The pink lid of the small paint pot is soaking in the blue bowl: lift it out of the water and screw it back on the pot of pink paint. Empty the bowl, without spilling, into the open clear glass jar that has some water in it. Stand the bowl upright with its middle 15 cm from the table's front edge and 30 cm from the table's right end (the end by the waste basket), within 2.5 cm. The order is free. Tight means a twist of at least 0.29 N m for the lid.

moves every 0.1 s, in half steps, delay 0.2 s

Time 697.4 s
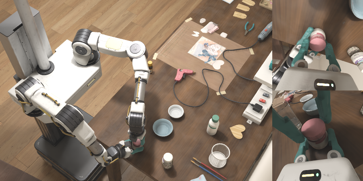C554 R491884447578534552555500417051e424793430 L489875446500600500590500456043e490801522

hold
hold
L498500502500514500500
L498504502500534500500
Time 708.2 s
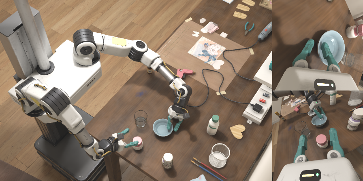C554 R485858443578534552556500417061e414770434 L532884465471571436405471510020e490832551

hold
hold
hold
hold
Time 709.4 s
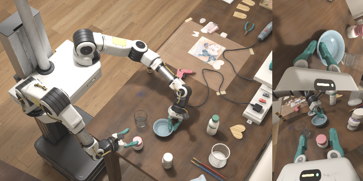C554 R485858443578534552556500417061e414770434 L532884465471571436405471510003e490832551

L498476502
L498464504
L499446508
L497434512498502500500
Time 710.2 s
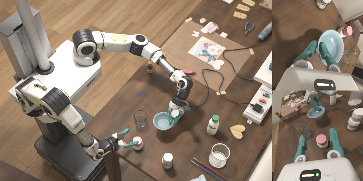C554 R485858443578534552556500417061e414770434 L531869468471571436405471511003e491827557

L494474554e487502541
L492482548
L493488540
L494492530
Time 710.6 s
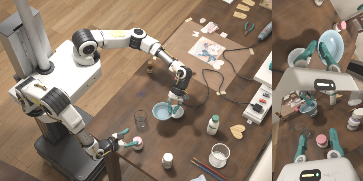C554 R485858443578534552556500417061e414770434 L531863478471571435405471511003e489825566

L496492522
L497494514
hold
hold
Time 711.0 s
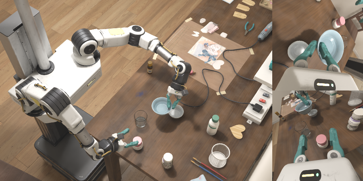C554 R485858443578534552556500417061e414770434 L530862484471571436405471511003e487825571

hold
hold
hold
hold
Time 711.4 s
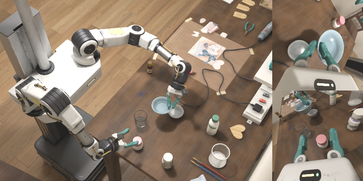C554 R485858443578534552556500417061e414770434 L530862484471571436405471511003e487825571

hold
hold
hold
hold
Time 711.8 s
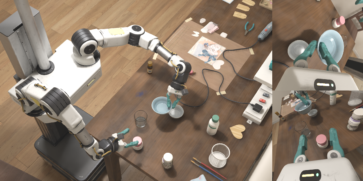C554 R485858443578534552556500417061e414770434 L530862484471571436405471511003e487825571

hold
hold
hold
hold
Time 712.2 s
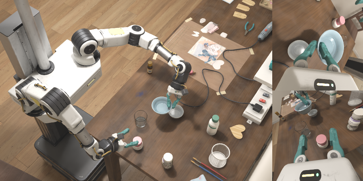C554 R485858443578534552556500417061e414770434 L530862484471571436405471511003e487825571

hold
hold
hold
hold
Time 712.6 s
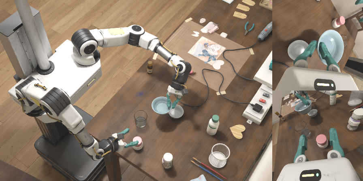C554 R485858443578534552556500417061e414770434 L530862484471571436405471511003e487825571

hold
hold
hold
hold
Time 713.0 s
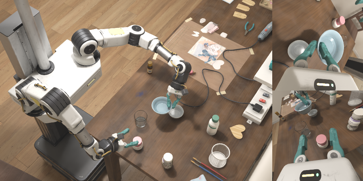C554 R485858443578534552556500417061e414770434 L530862484471571436405471511003e487825571

hold
hold
hold
hold
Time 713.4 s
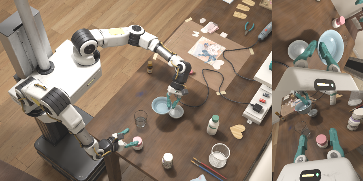C554 R485858443578534552556500417061e414770434 L530862484471571436405471511003e487825571

hold
hold
hold
hold
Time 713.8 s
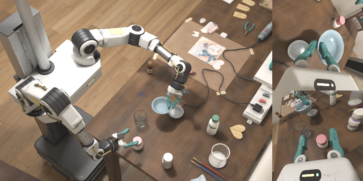C554 R485858443578534552556500417061e414770434 L530862484471571436405471511003e487825571

hold
hold
hold
hold
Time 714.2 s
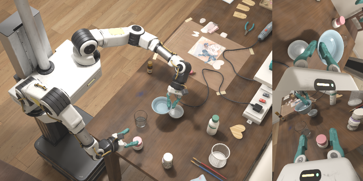C554 R485858443578534552556500417061e414770434 L530862484471571436405471511003e487825571

hold
hold
hold
hold
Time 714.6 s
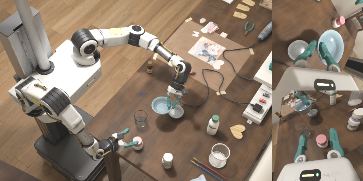C554 R485858443578534552556500417061e414770434 L530862484471571436405471511003e487825571

L492496497500500498500
L486494495500500496500
L475492492503500490500
L465490491505500486500
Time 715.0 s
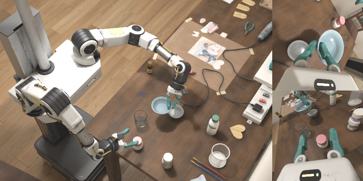C554 R485858443578534552556500417061e414770434 L529862484472571436405472511003e487825572

L453488488507500483500
L449488486508500481500
L451488486508500481500
L459486487508500481500
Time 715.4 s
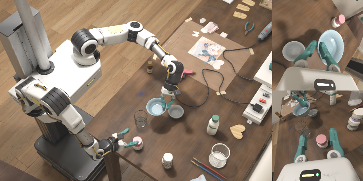C554 R485858443578534552556500417061e414770434 L521860481481577439402483510003e485822577

L471486492508500481500
L480488494505500482500
L486488497505500484500
L490488499505500486500
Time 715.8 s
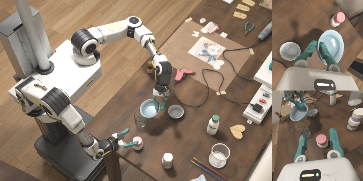C554 R485858443578534552556500417061e414770434 L515858480491581443401495509003e484818579

L494490500503500488500
L496492500503500490500
L496494500503500492500
L496494500503500492500
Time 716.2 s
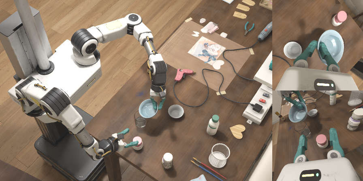C554 R485858443578534552556500417061e414770434 L514857479498583445400504509003e484814580

L496494500503500492500
L496492500503500490500
L496492500503500492500
L496492500503500492500
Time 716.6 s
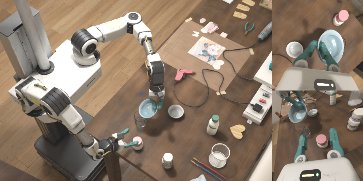C554 R485858443578534552556500417061e414770434 L514856479503585447401509509003e484812581

L496492500503500492500
L496494500503500490500
L496494500503500490500
L496494500503500490500
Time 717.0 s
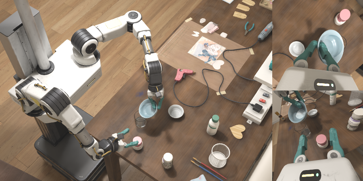C554 R485858443578534552556500417061e414770434 L513855479508585448402515509003e485809581

L496492500503500492500
L494492500505500490500
L494492500505500490500
L494492500503500490500
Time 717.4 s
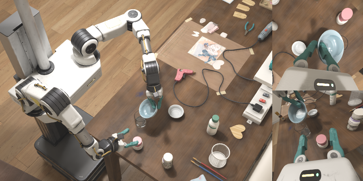C554 R485858443578534552556500417061e414770434 L513854479514586450403521510003e485807580

L496494500503500490500
L496494500503500490500
L496492500503500490500
L494492500503500490500
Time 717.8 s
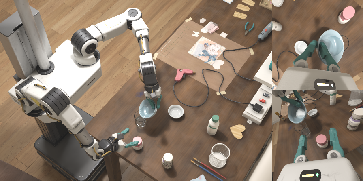C554 R485858443578534552556500417061e414770434 L512853479520586452405528510003e485804580

L494492500505500488500
L494492500505500486500
L492492497505500486500
L492492497503500486500
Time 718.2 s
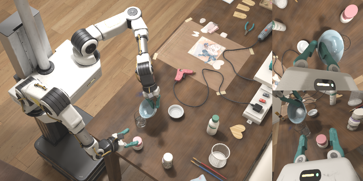C554 R485858443578534552556500417061e414770434 L512852479526585455407535511003e485802580

L494492498505500486500
L494490500505500484500
L492490499505500484500
L490490499505500482500
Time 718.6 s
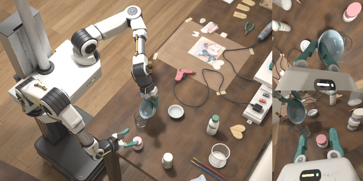C554 R485858443578534552556500417061e414770434 L511851478535584457411543512003e485799578

L490490497505500482500
L490490497508500481500e507494485
L490490497508500479500e507492483
L486490497508500477500
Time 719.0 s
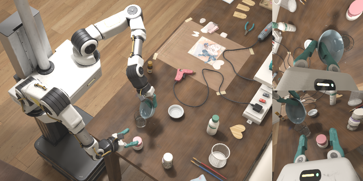C554 R485858443578534552556500417061e414770434 L510849478545580461417553514003e486796576

L484488497508500473500
L482488495510500471500
L480488494511498469500
L478488494511498469500
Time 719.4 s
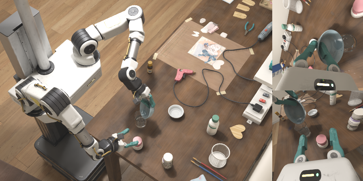C554 R485858443578534552556500417061e414770434 L507848477558574465427566518003e487793572

L475488492511500467500
L475488492513500465500
L477488492511500467500
L478488494508500471500
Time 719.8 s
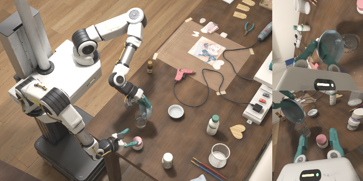C554 R485858443578534552556500417061e414770434 L503846476573561470443579523003e489789563

L482492497508500479500
L488496497505500488500
L494498500502498494500
hold
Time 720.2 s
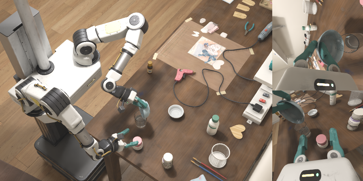C554 R485858443578534552556500417061e414770434 L500844474583549474458586528003e490786552

hold
hold
hold
hold
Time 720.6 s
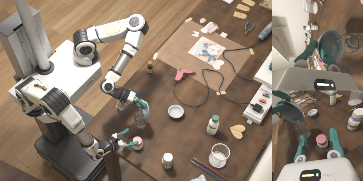C554 R485858443578534552556500417061e414770434 L499844474584548474459587528003e491786550

L500498502
hold
hold
hold
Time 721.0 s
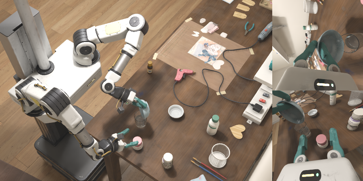C554 R485858443578534552556500417061e414770434 L500844474584548474459587528003e491786550

L502498502498500504500
L508498505495500510500
L515500507492500521500
L521502510492500529500
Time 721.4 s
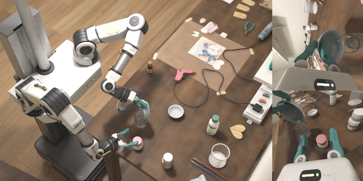C554 R485858443578534552556500417061e414770434 L500844474583549474458586527003e491786550

L525502510489502533500
L527502510489502535500e488522569
L527502510487500537500
L525502512487500537500
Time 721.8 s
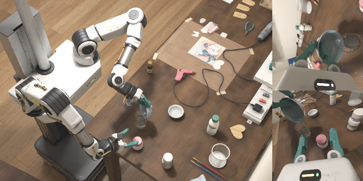C554 R485858443578534552556500417061e414770434 L505845476572563470441578522003e489787561

L523502514487500535500
L519502516487500535500
L515504519487500535500
L510504521487502537500
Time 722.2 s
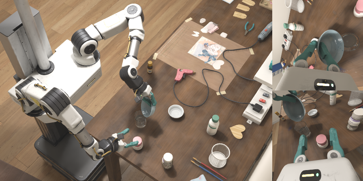C554 R485858443578534552556500417061e414770434 L510846479552577464421560515003e486793575

L506504527487502537500
L502504528489500537500
L497506532489500535500
L493508534489500537500
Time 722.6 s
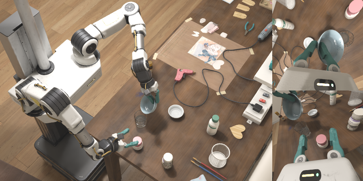C554 R485858443578534552556500417061e414770434 L512847483533584457410542512003e483796582

L491510535487500537500
L489512537487500537500
L487514537487500537500
L485516537489500537500
